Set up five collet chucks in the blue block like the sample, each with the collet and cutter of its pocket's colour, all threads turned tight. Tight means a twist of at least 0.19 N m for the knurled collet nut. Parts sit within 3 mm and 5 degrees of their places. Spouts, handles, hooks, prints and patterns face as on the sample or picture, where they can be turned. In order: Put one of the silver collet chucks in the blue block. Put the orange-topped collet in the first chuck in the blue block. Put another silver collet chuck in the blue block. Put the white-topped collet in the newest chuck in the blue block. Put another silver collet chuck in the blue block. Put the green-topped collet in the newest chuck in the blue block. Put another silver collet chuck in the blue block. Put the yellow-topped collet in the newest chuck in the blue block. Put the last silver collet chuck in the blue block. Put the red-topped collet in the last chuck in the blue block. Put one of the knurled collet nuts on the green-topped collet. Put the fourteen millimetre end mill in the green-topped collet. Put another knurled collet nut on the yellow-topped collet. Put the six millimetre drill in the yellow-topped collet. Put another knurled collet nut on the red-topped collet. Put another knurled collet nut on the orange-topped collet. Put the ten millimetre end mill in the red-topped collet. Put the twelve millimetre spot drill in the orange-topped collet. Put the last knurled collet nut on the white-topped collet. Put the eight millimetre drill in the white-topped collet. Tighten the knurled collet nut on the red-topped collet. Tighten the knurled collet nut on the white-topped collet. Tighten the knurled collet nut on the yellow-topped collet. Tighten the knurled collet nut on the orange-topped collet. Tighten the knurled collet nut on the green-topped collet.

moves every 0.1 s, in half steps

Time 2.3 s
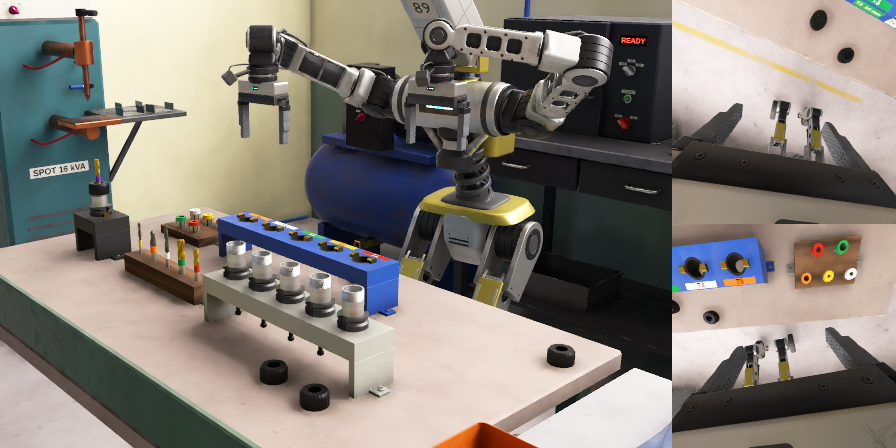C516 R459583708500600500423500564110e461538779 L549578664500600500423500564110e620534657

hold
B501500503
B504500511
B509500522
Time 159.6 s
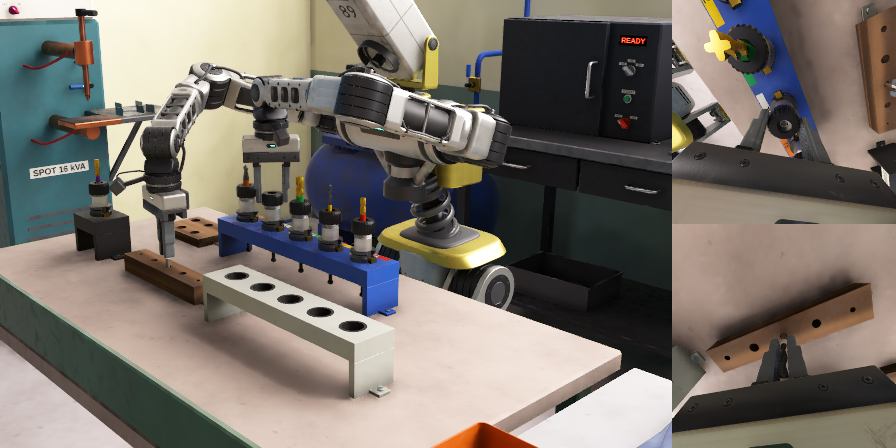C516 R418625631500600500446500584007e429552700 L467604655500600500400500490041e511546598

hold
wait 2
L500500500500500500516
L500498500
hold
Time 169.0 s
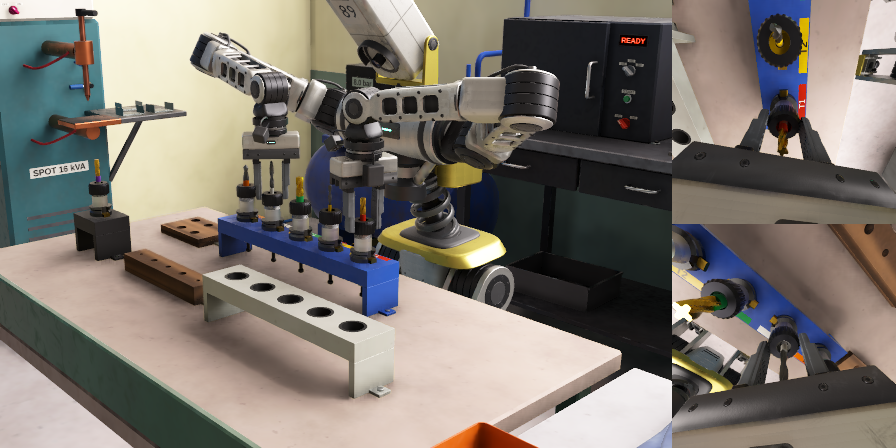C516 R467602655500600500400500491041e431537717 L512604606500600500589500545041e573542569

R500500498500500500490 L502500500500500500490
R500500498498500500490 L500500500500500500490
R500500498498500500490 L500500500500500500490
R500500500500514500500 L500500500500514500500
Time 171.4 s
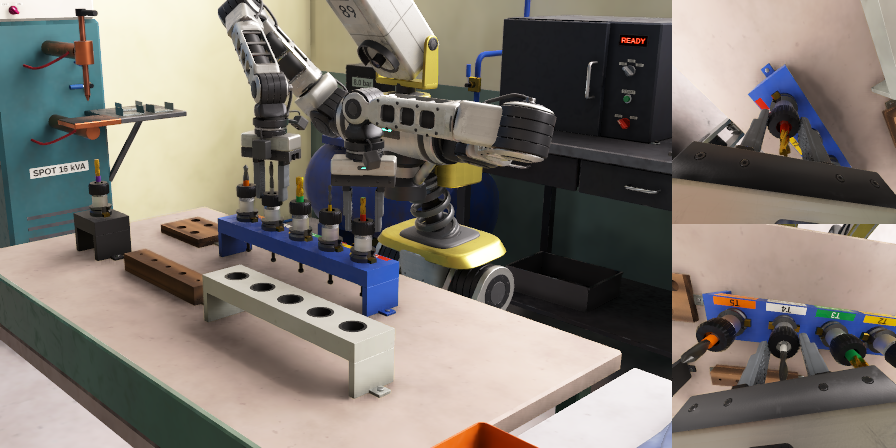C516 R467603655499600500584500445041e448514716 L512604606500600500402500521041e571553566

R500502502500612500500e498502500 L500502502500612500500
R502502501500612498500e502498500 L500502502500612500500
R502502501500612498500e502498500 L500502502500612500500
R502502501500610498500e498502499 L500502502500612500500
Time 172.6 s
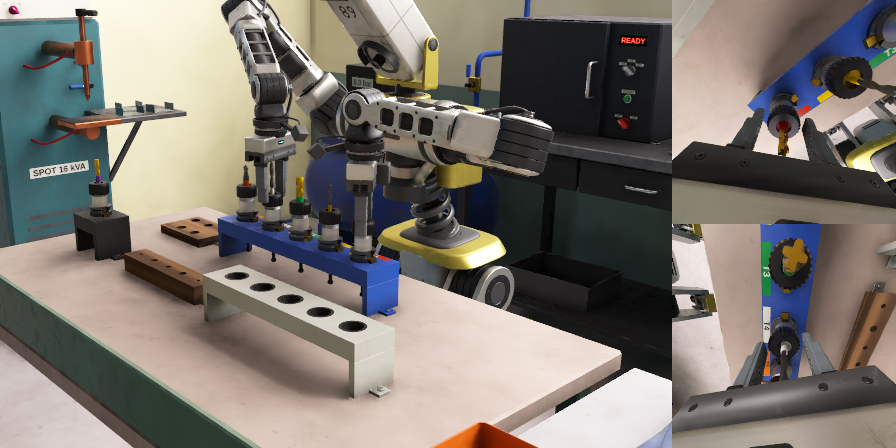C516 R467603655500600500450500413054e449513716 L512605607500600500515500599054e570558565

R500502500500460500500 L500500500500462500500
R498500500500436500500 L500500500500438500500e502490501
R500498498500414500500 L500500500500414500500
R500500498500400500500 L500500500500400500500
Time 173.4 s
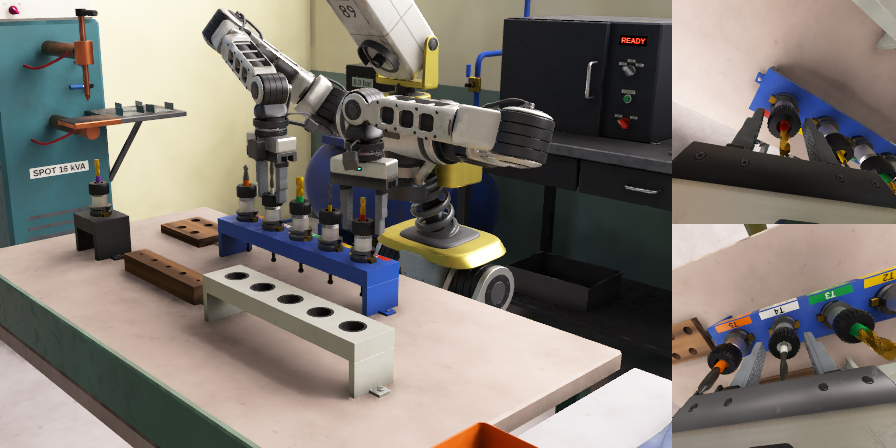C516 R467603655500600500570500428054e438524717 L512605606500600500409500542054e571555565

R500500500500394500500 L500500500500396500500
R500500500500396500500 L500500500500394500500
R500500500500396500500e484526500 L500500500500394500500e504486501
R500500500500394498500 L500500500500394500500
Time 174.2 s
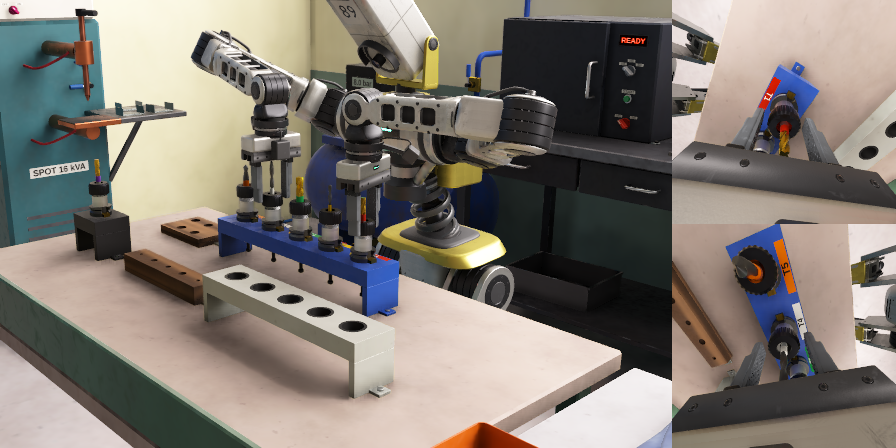C516 R467603655500600500573500568054e431536717 L512605607500600500456500410054e572550566

R500500500500394500500 L500500500500396500500
R500500500500394500500 L500500500498396500500
R500500500500396500500e493518497 L500500500498394500500
R500500500500396500500 L500500500500394500500
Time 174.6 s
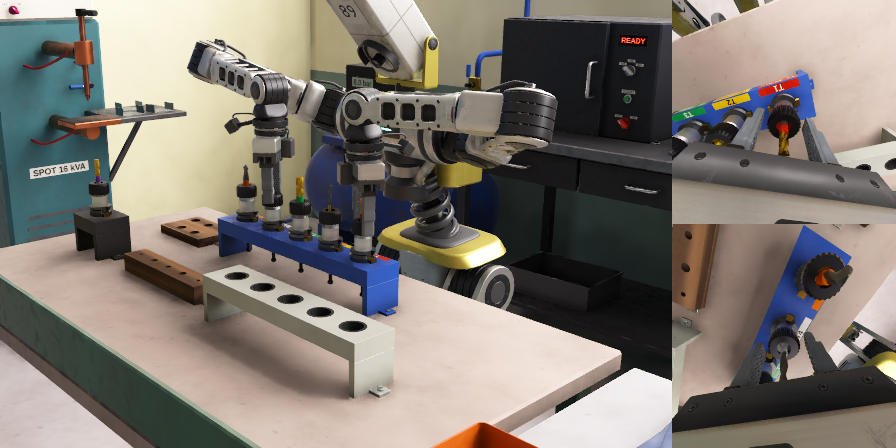C516 R467603655500600500505500600054e429541716 L512605606500600500531500405054e572548567

R500500500500394500500 L500500500500396500500e503484505
R500500500500394500500 L500500500500396500500
R500500500500396502500e495516495 L500498500500394500500
R500500500500396502500 L500500500500394500500
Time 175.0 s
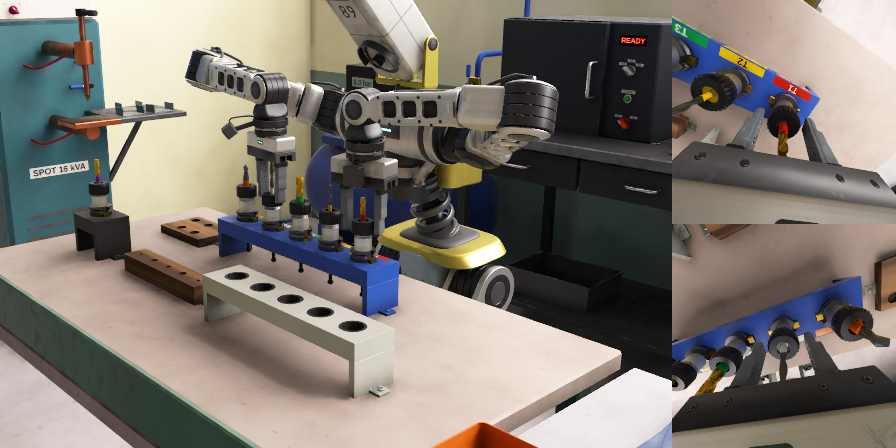C516 R467603655500600500434500575054e428545716 L512605606500600500589500454054e573545568

R502500500500394500500 L500500500500396500500
R500500500500406500500e495514497 L500500500500406500500e501486506
R500500500500424500500 L500500500500424500500
R500500500500448500460 L500500500500448500460
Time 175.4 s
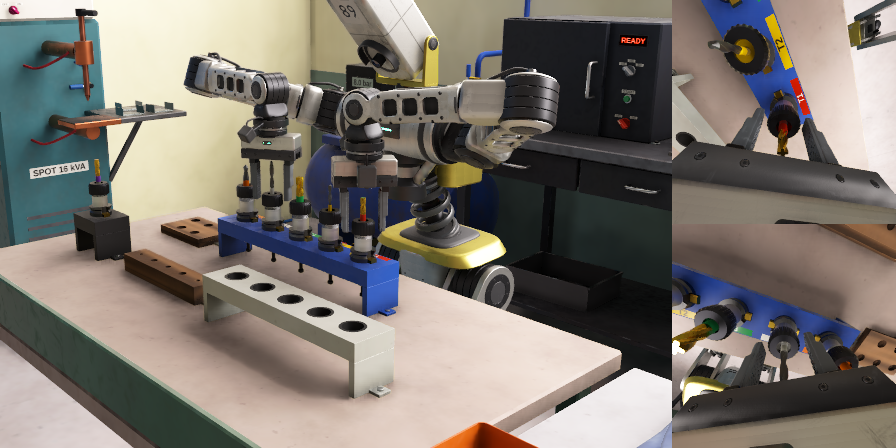C516 R467603655500600499403500526054e427548715 L512605606500600500599500510054e573543569

R500502500500472500460 L500500500500472500460
R500500500500488500460 L500500500500488500460
R500500500500496500490 L500500500500496500490
R500500500500500500490 L500500500500500500490
R500500500500500500490 L500500500500500500490
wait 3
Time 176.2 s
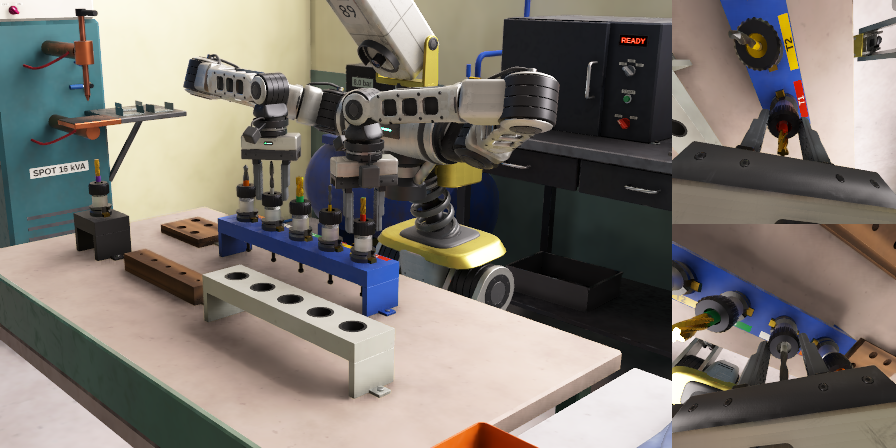C516 R467603655500600499401500513041e426549715 L512605606500600500597500524041e573542569

R500500500500524500500 L500500500500524500500
R500500500500550500500 L500500500500552500500
R500500500500576500500e506482501 L500500500500578500500
R500500500500594500500 L500500500500596500500
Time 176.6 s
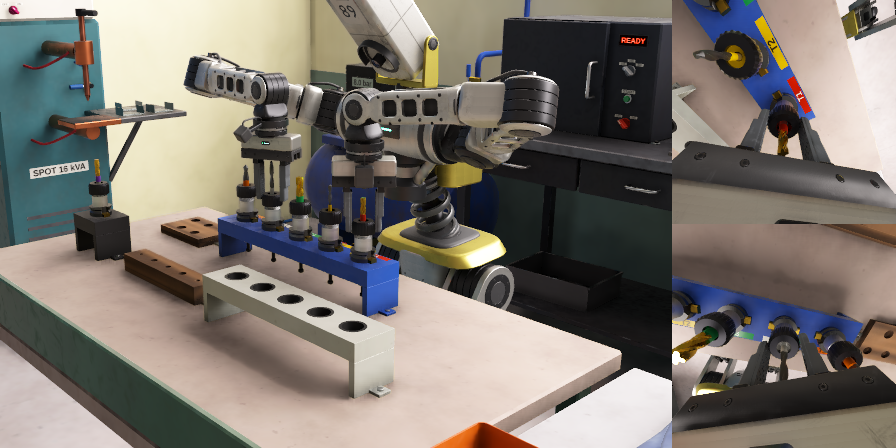C516 R467603655500600499410500544041e427547715 L512605606500600500600500490041e573544568

R500500500500604500500 L500500500500604500500e498506499
R500500500500606500500 L500500500500606500500
R500500500500606500500e509478502 L500500500500608500500
R500500500500606500500 L500500500500608500500
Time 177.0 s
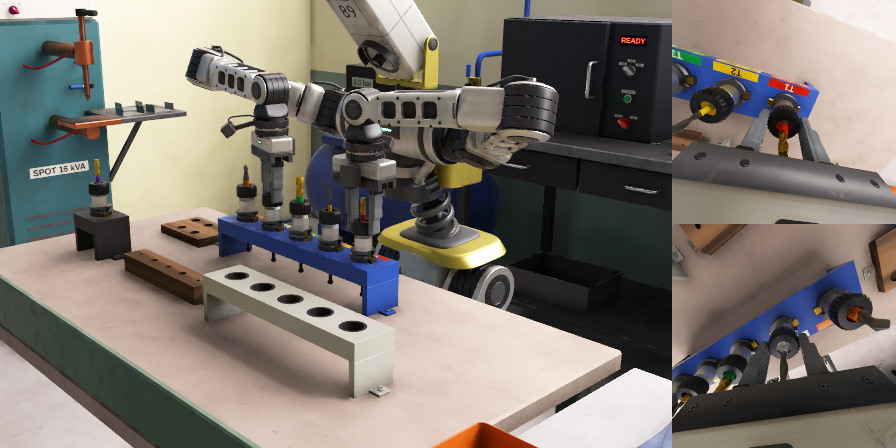C516 R467603655500600500466500594040e428543716 L512605606500600500564500423041e572546568

R500500500500604500500 L500500500500606500500
R500500500500604500500e509478504 L500500500500606500500e499508496
R500500500500606500500 L500500500500608500500
R500500500500606500500 L500500500500608500500
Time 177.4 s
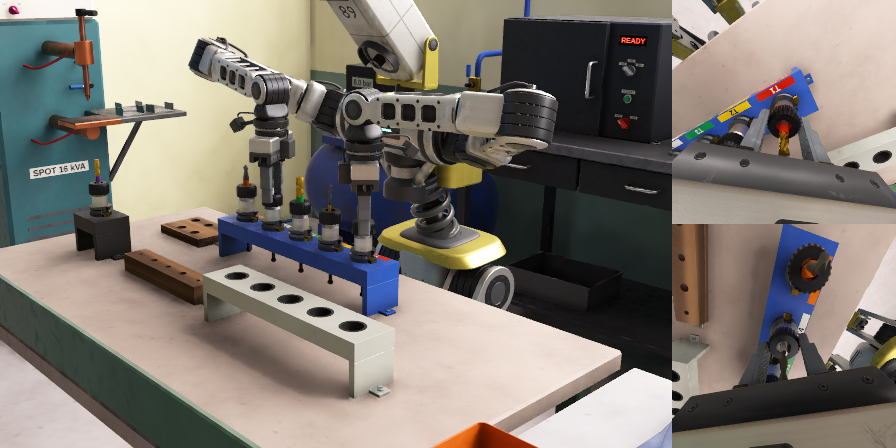C516 R467603655500600500541500591040e430539716 L512605606500600500491500400041e572549567

R500500500500606500500e511476504 L500500500500606500500e499510496
R500500500500604500500 L500500500500606500500
R500500500498604500500 L500500500500608500500
R500500500498606500500e513474503 L500500500500608500500e497508497
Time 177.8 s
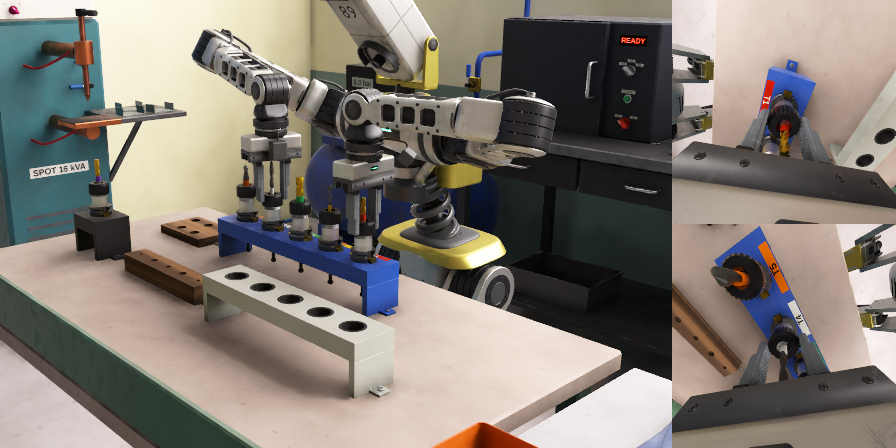C516 R467603655500600500593500537040e432534717 L512605606500600500423500436041e571552566

R500500500500606500500 L500500500500606500500
R500500500500604500500 L500500500500606500500
R500500500500604500500e519472502 L500500500500608500500e498508499
R500500500500606500500 L500500500500608500500
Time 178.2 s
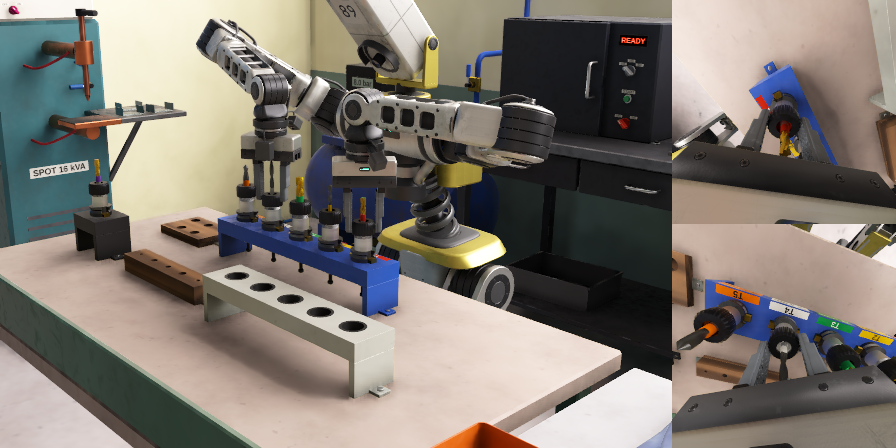C516 R467603655500600500592500461040e436528717 L512605606500600500400500509041e571553566

R500500500500606500500 L500500500500606500500
R500500500500606500500e523470501 L500500500500606500500
R500500500500606500500 L500500500500608500500
R500500500500604500500 L500500500500608500500e500506498
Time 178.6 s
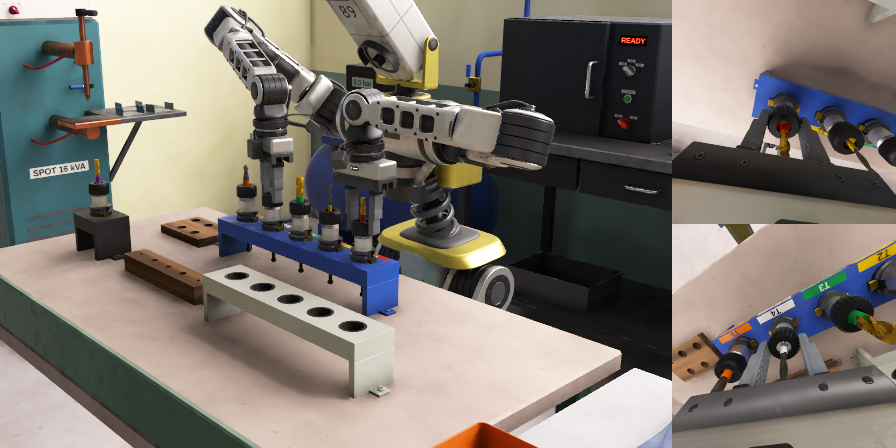C516 R467603655500600500538500408040e440522717 L512605606500600500436500577041e571556565

R500500500500604500500 L500500500500606500500
R500500500500602500500 L500500500500604500500
R500500500500586500500 L500500500500588500500
R500500500500564500514 L500500500500566500513e498502500
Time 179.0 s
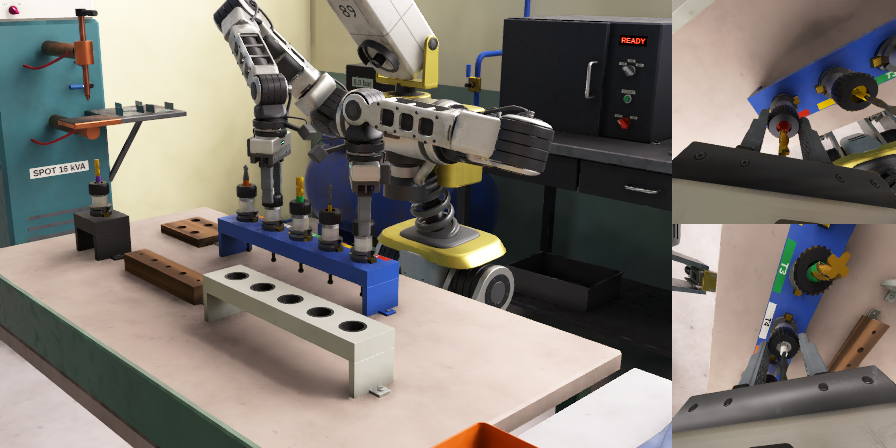C516 R467603655500600500468500405040e446516716 L512605606500600500503500600041e570558565

R500500500500534500500 L500500500500534500500
hold
R500500500500498500500 L500500500500498500500
R500500500500490500500 L500500500500490500500
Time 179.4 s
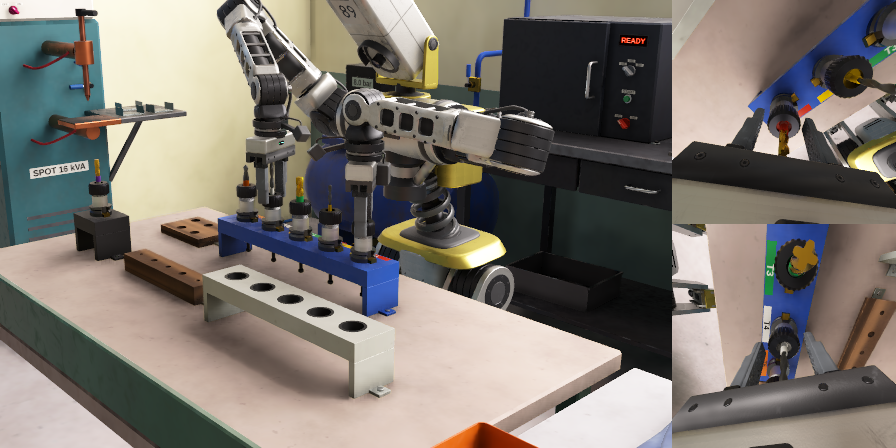C516 R467603655500600500455500411054e447515716 L512605606500600500518500598054e570558565

R500500500500472500500 L500500500500472500500
R500500500500450500500 L500500500500450500500
R500500500500424500500e482518502 L500500500500426500500
R500500500500404500500 L500500500500406500500
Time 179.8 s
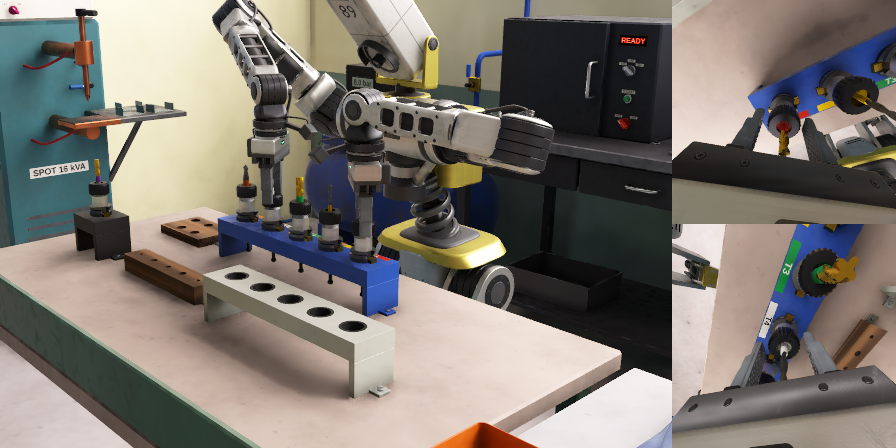C516 R467603655500600500489500401054e444518716 L512605606500600500483500599054e570557565

R500500500500396500500 L500500500500396500500e501484504
R500502500500394500500 L500500500500394500500
R500500500498394500500 L500500500500396500500
R500500500500394500500 L500500500500396500500
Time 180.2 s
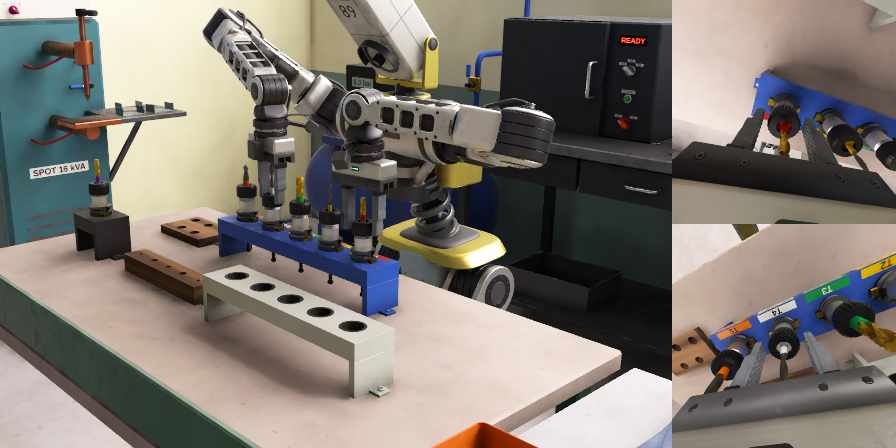C516 R467603655500600500561500421054e438525717 L512605606500600500420500559054e571555565

R500500500500396500500e482526500 L500500500500394500500e500488502
R500500498500396500500 L500500500500394500500
R500500500500394500500 L500500500500396500500
R500500500500394500500e485526499 L500500500500396500500e503488503
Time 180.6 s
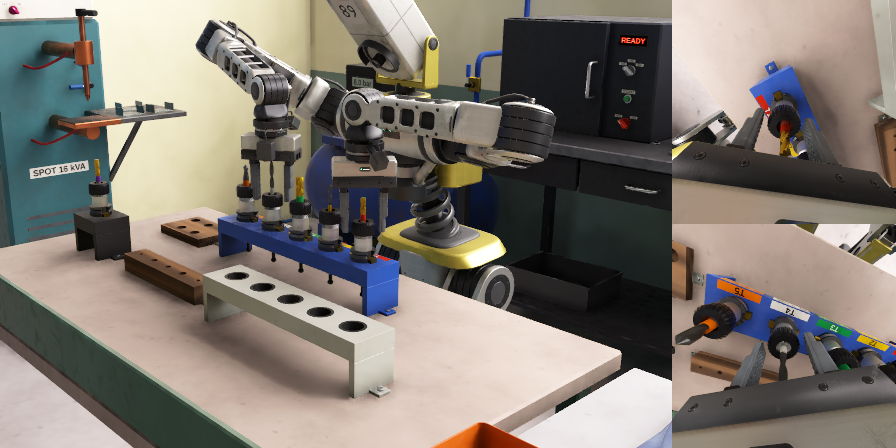C516 R467603655500600500599500486054e434531717 L512605606500600500401500486054e571553566

R500500500500394500500 L500500500500396500500
R500500500500394500500 L500500500500394502500
R500500500500394500500e487522499 L500500500500394500500
R500500500500394500500 L500500500500396500500
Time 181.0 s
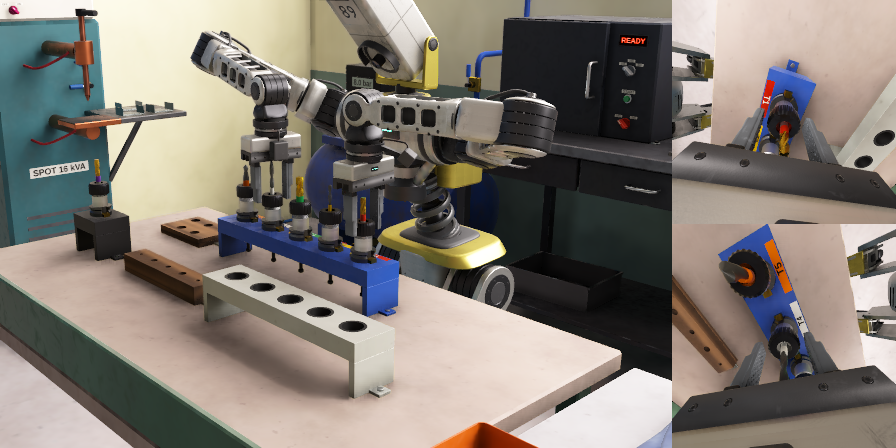C516 R467603655500600500580500560054e431536716 L512605606500600500439500421054e572551566

R500500500500394500500 L500500502500396500500e501486504
R500502500500394500500 L500500500500394500500
R500500500500394500500e493518497 L500500500500394500500
R500500500500394500500 L500500500500396500500
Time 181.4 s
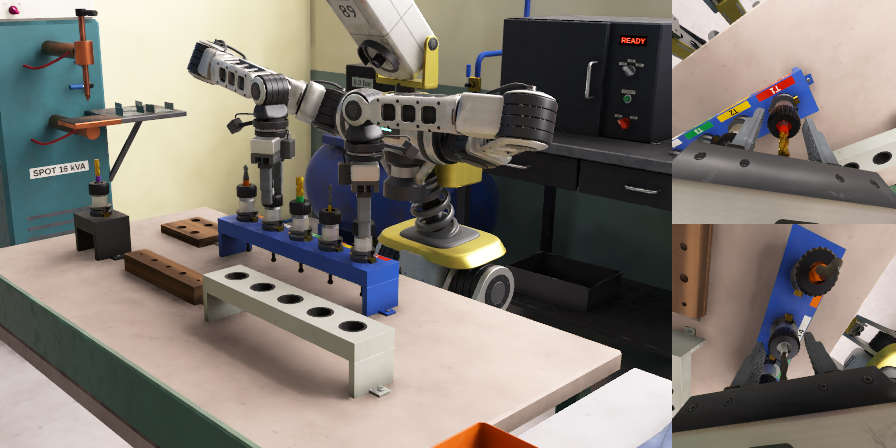C516 R467603655500600500514500599054e429541716 L512605606500600500511500401054e572549567

R500500500500396500500 L500500500500396500500e501484506
R500502500500396500500 L498500500500394500500
R500500500500394500500e495516495 L500500500500394500500
R500500500500394500500 L500500500500396500500
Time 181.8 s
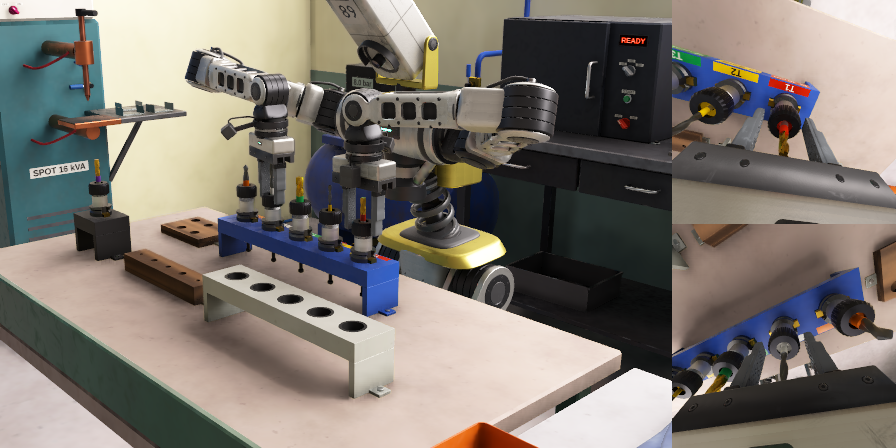C516 R467603655500600500441500581054e427545715 L512605606500600500577500437054e573546568

R500500500500394500500 L500500500500396500500
R500500500500398500500e497516495 L500500500500398500500
R500500500500414502500 L500500500500414500500
R500500500500434502460 L500500500500434500460e501486506
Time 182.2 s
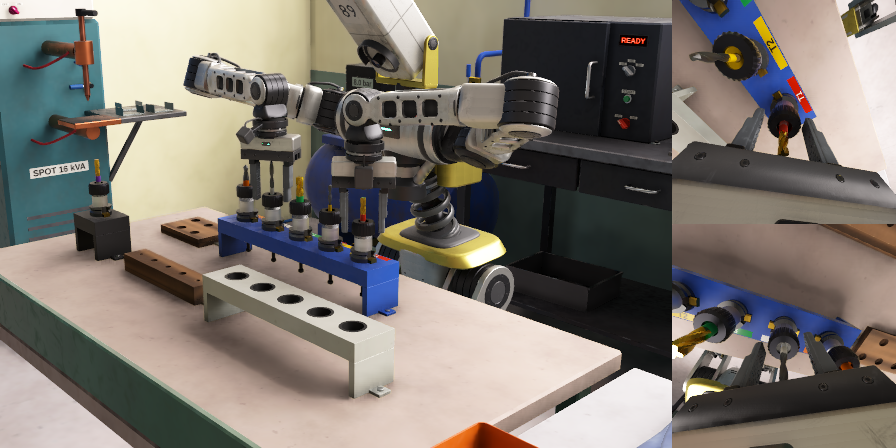C516 R467603655500600500402500522054e426549715 L512605606499600500600501503054e573544568

R500500500500460500460 L500500500500460500460
R500500500500480500460 L500498500500482500460
L500498500500494500490
L500498500500498500490
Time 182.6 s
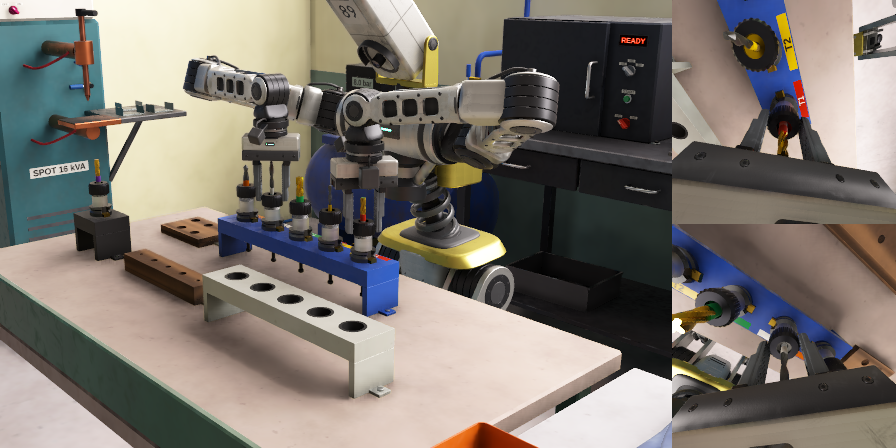C516 R467603655500600500400500502041e426550714 L512605607500600500598500522041e573543569

L500498500500500500490
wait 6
L500496500
hold
hold
R500500500500524500500 L500496500500524500500
R500500500500552500500 L500496500500550500500
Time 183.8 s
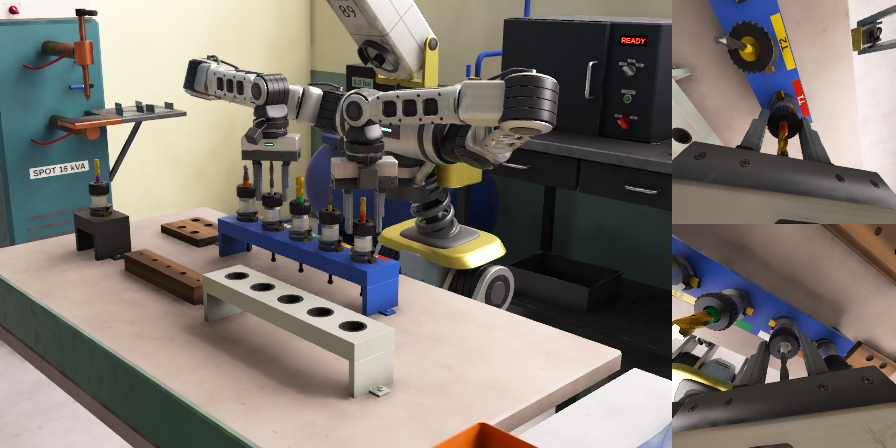C516 R467603655500600500401500514041e426550715 L512605607500600500599500510041e573543569

R500500500500578500500e505484503 L500496500500578500500
R500500500500596500500 L500496500500596500500
R500500500500604500500 L500496500500604500500e497508497
R500500500500606500500 L500496500500606500500
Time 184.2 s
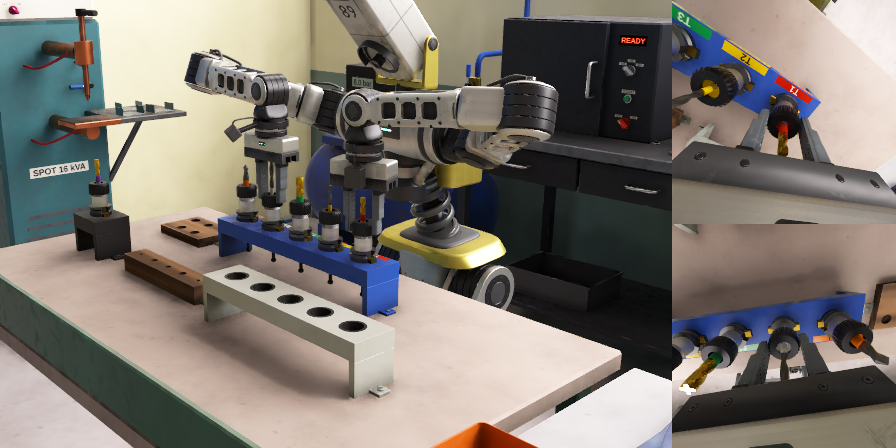C516 R467603655500600500433500574041e427546715 L512605606500600500583500444041e572545568

R500500500500608500500e507478504 L500496500500606500500
R500500500500608500500 L500496500500606500500
R500500500498608500500 L500496500500608500500e498506499
R500500500498608500500 L500496500500608502500
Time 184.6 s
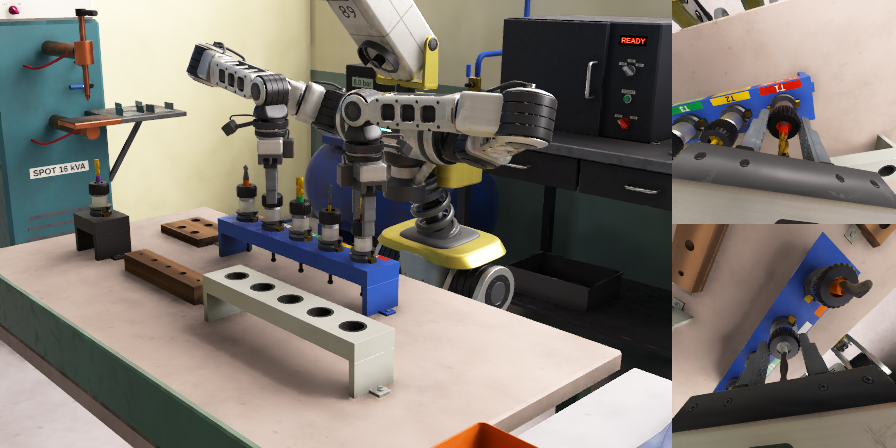C516 R467603655500600500506500600041e429542716 L512605606500600500519500402041e572548567

R500500500498608500500e509476504 L500496500500606502500
R500500500500606500500 L498496500500606500500
R500500500498606500500 L498496500500606500500
R500500500498608500500e511476504 L500496500500608500500e500506498
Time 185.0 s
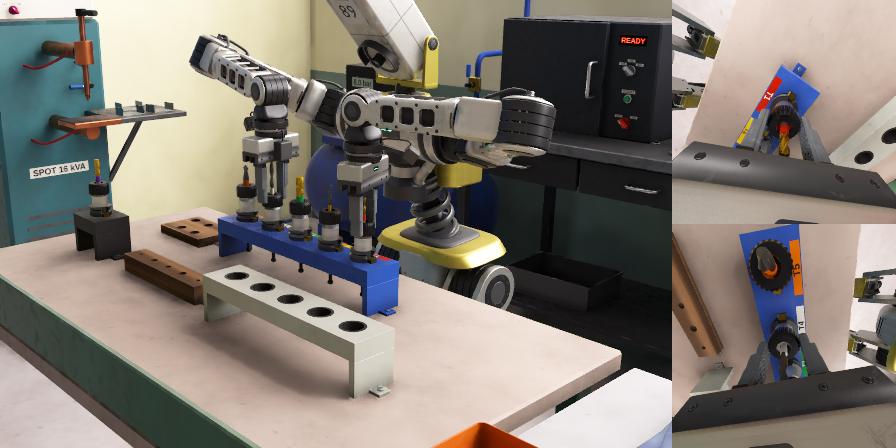C516 R467603655500600500575500566041e430538716 L512605606500600500445500416041e571551566

R500500500500608500500 L500496500500608502500
R500500500500608500500 L500496500500606502500
R500500500500608500500e517472502 L500496500500606500500
R500500500500606500500 L500496500500606500500e498502500
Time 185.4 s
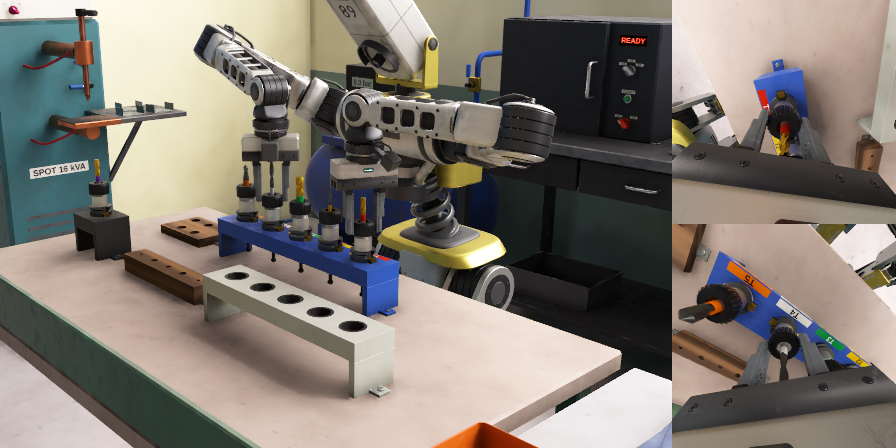C516 R467603655500600500600500493041e433532717 L512605606500600500402500480041e571553566

R500500500500606502500 L500496500500608500500
R500500500500608502500 L500496500500608500500
R500500500500608500500 L500496500500606500500
R500500500500606500500e522470499 L500496500500606500500
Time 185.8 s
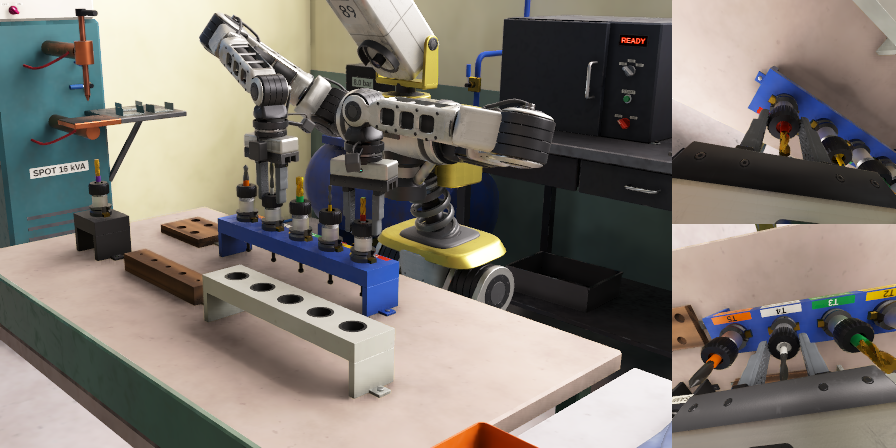C516 R467604655500600500566500425041e437527717 L512605606500600500416500555041e571555565

R500500500500606500500 L500496500500606500500
R500500500500608500500 L500496500500606500500e498500500
R500500500500608500500 L500496500500608500500
R500500500500604500500 L500496500500604500500
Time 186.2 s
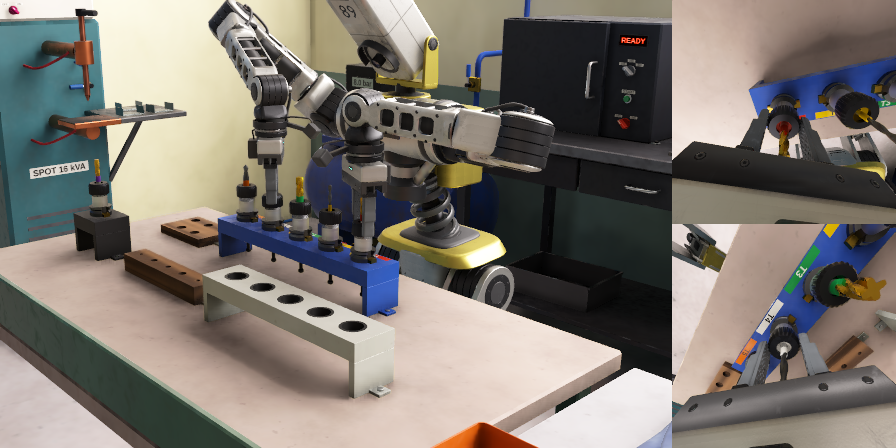C516 R467604655500600500493500400041e442520717 L512605606500600500479500598041e571557565

R500500500500588500500 L500496500500588500500
R500500500500566500513e525476494 L500496502500566500513
R500500500500534500500 L500496502500534500500
hold
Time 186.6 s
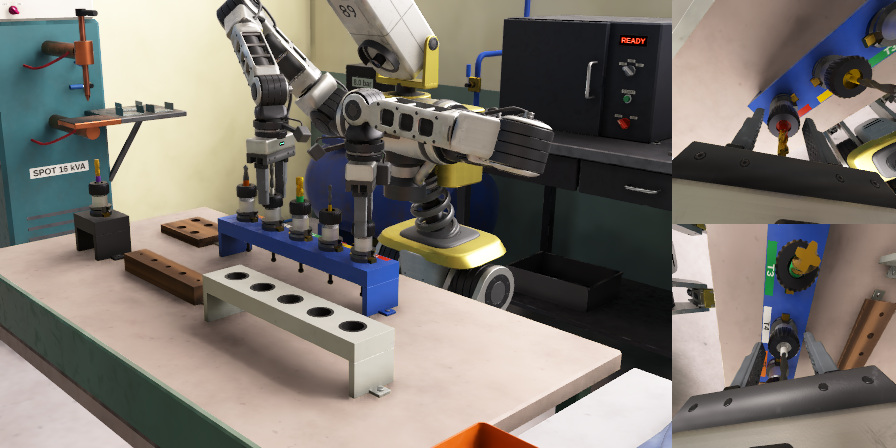C516 R467604655500600500455500411054e447515716 L512605607500600500518500598054e570558565

R498500500500496500500 L500500500500498500500
R500500500500490500500 L500502500500490500500
R500500500500472500500 L500502500500472500500
R500500500500450500500 L500500500500450498500
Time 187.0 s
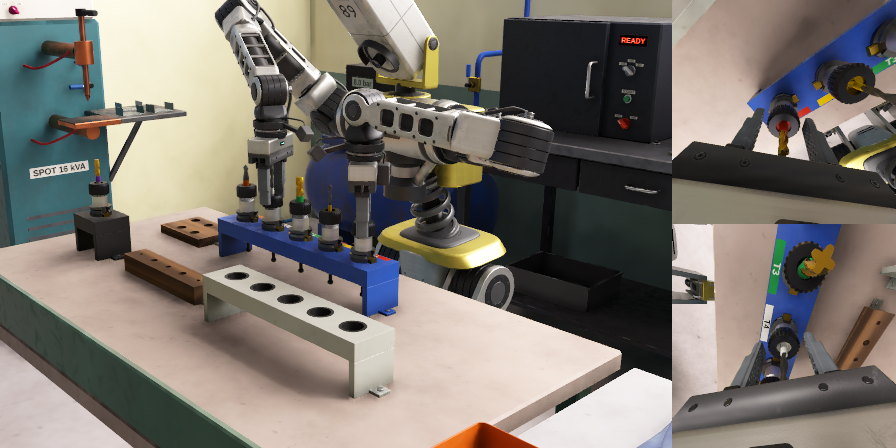C516 R467604655500600500464500407054e446516716 L512605606499600500509500600054e570558565

R500500500500424500500 L500500500500426498500e500488502
R500500500500406502500 L500500500500406500500
R500500500500396502500 L500500500500396500500
R500500500500394500500 L500500500500396500500
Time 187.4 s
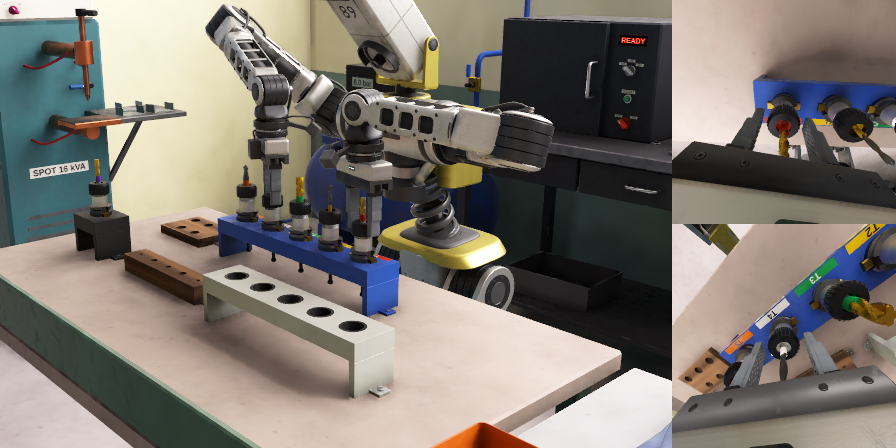C516 R467604655499600500537500407054e440522717 L512605606500600500440500580054e570556565

R498500500500394500500e478526501 L500500500500396500500e503486503
R500500500500394500500 L500500500500394500500
R502500500500394500500 L502500500500394500500
R500500500500394500500 L500500500500396500500
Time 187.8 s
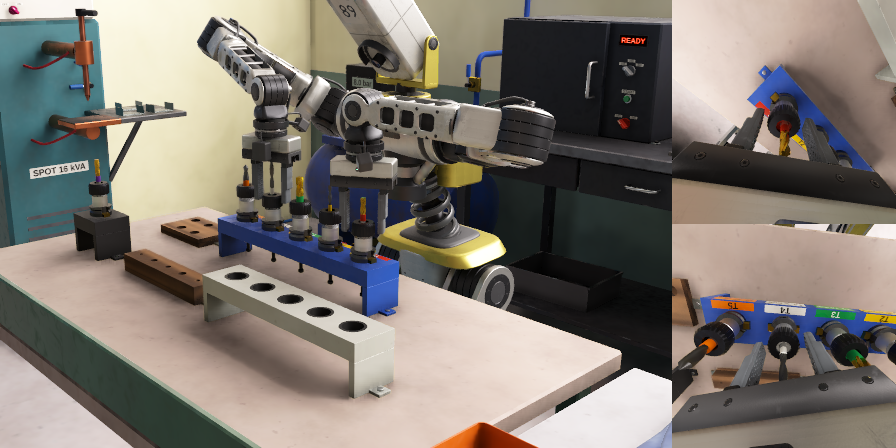C516 R467604655500600500592500460054e435529717 L512605606500600500401500515054e571554565

R498500500500394500500e485524499 L500500500500396500500e503486505
R500500500500396500500 L500500500500394500500
R500500500500394500500 L500498500500394500500
R500500500500394500500 L500500500500396500500
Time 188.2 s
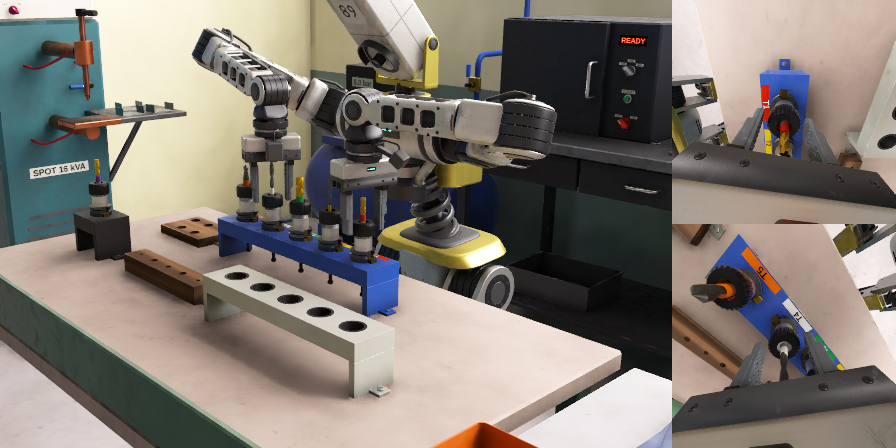C516 R467604655500600500593500536054e432534717 L512605606500600500419500442054e571552566

R500500500500394500500e491520498 L500500500500396500500e501486504
R500500500500394500500 L500500500500394500500
R500500500500394502500 L500498500500394500500
R500500500500394500500 L500500500500396500500
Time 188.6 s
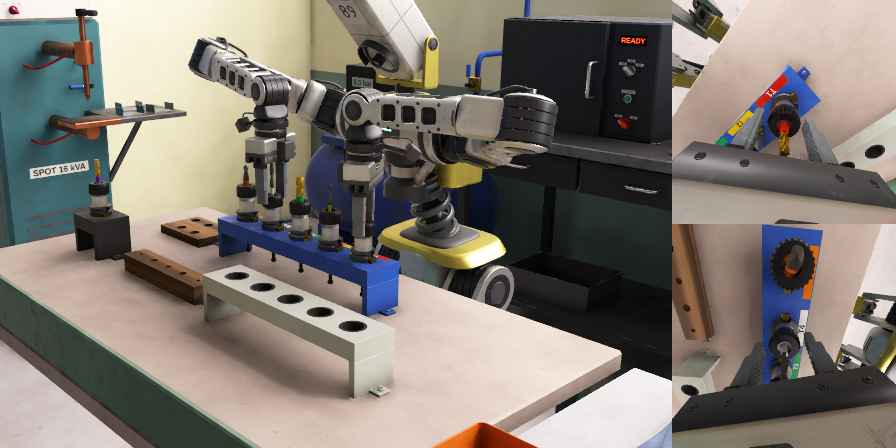C516 R467604655500600500541500591054e430539716 L512605606500600500482500402054e572550566

R500500500500394500500e493518497 L500500500500396500500e501486504
R500500500500394500500 L500500500500394500500
R500500500500394500500 L500500500500394500500
R500502500500394500500e493520497 L500500500500396500500
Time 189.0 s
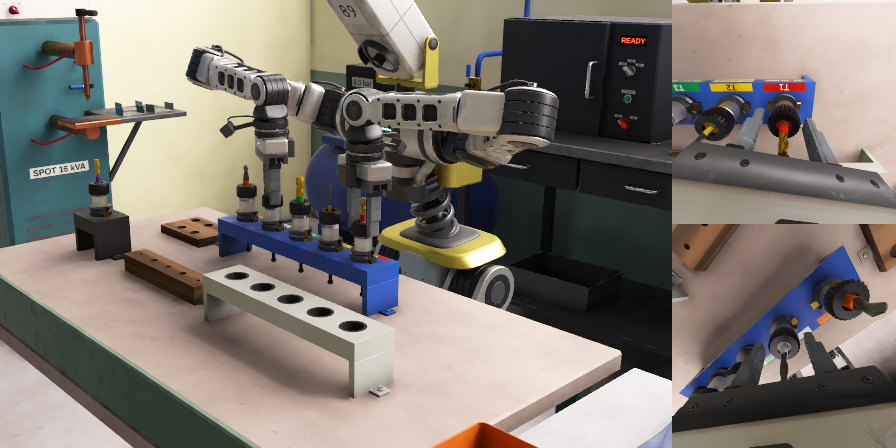C516 R467604655500600500465500594054e428544716 L512605606500600500556501417054e572548567

R500500500500394500500 L500500500500396498500e499482506
R500500500500394500500 L500500500500394498500
R500500500500396502500 L500500500500394500500
R500500500500398502500e497514495 L500500500500398500500
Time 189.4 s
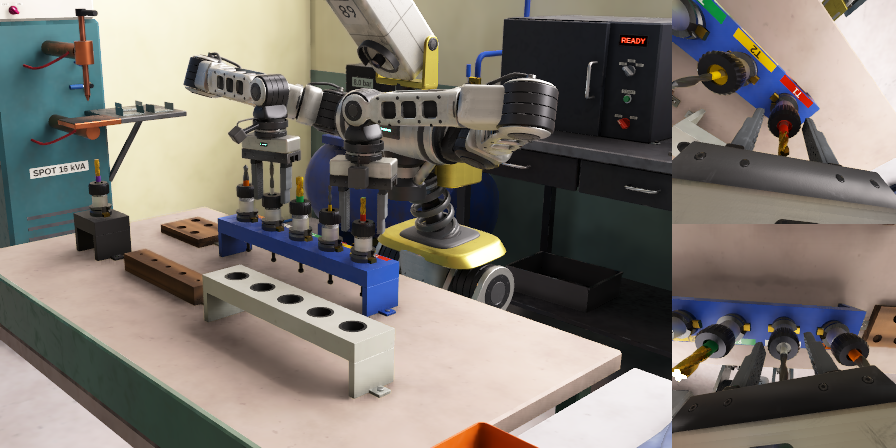C516 R467604655500600500410500543054e427548715 L512605606500600500598500480054e573545568

R500500500500414500500 L500500500500414500500
R500500500500434500460 L500500500500436500460
R500500500500460500460 L500500500500462500460
R500500500500480500460 L500500500500480500460
